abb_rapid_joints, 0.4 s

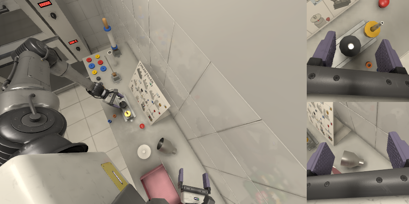R joints -46 -6 6 140 59 -49 115, 250 -155 394, 77 54 -35, 57 -82 0, 94. L joints 44 74 -120 90 -149 -25 9, 255 436 197, 33 -59 -73, -88 -48 -1, 71. Torso joints 676. Base. Head 45 69. Camera 200 39 1009, 26 26 -93, 71 -71 0
T_ROB_R: MoveAbsJ [-45.9,-6.0,6.3,140.2,59.0,-49.2,114.8], vmax, fine, tool0;
T_ROB_R: g_MoveTo 94.0;
T_ROB_L: MoveAbsJ [43.6,73.6,-119.7,89.5,-149.2,-25.0,9.3], vmax, fine, tool0;
T_ROB_L: g_MoveTo 70.6;
Set_torso [676.3];
Set_base [0.0,0.0,0.0];
Set_head [44.9,68.7];

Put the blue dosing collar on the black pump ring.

T_ROB_R: MoveAbsJ [-45.8,-6.1,6.3,140.2,58.9,-49.2,114.8], vmax, fine, tool0;
T_ROB_L: MoveAbsJ [24.0,76.7,-102.7,95.4,-115.3,-23.9,-16.2], vmax, fine, tool0;
T_ROB_L: g_MoveTo 48.0;
Set_head [44.8,68.7];
